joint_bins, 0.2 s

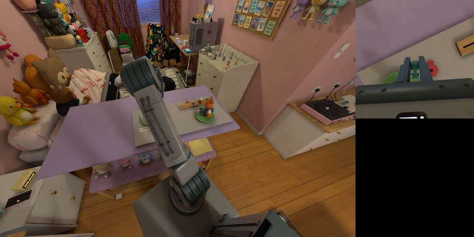R joints -4 37 -30 88 16 39 10, 661 -210 152, 28 -23 -93, -63 -78 0, 16. Torso joints 570. Camera -12 103 681, 55 -40 -73, -59 -81 0

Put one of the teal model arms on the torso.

126 117 145 142 127 119 102 0 128
